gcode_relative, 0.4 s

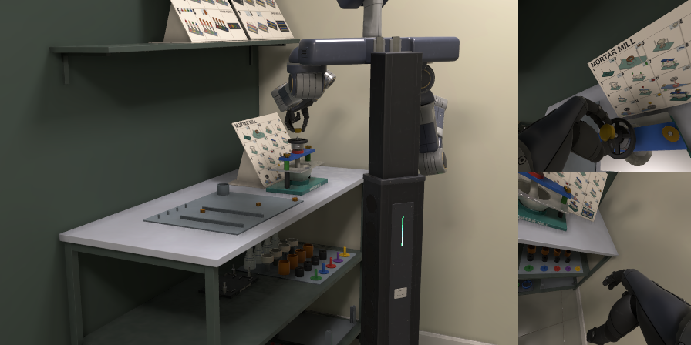R 355 -398 151, 0 0 -100, 100 0 0, 84, tips 15 -3 124, 23 96 125, 7 96 125, -10 40 66, -22 39 60. L 604 -1 247, -1 -1 -100, -48 -88 1, 24, tips 15 -26 124, 24 -64 126, 6 -65 125, -10 -42 56, -22 -42 51. Base. Camera -1967 1197 644, 91 -36 -20, -37 -93 -1

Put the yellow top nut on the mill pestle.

T1 G91 G1 X0.0 Y0.0 Z0.0 A0.0 B0.0 C0.0 S84.1
T2 G91 G1 X0.0 Y1.0 Z-1.1 A-0.1 B-0.1 C0.1 S9.3
